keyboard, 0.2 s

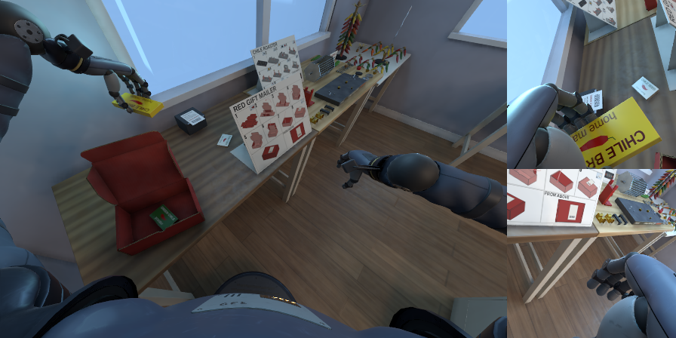R 290 441 321, -4 99 11, 10 -11 99, 60, tips 15 10 124, 21 85 125, 4 85 125, -13 85 122, -27 87 109. L -343 272 466, 6 100 1, -38 4 -93, 51, tips 15 -12 124, 21 -78 126, 4 -78 125, -13 -78 122, -27 -74 109. Base. Head 5 52. Camera 1405, 0 79 62, 100 0 0

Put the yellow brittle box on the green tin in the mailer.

R> x1 L> x15 ring 0 1 0 B 0 0 6.4
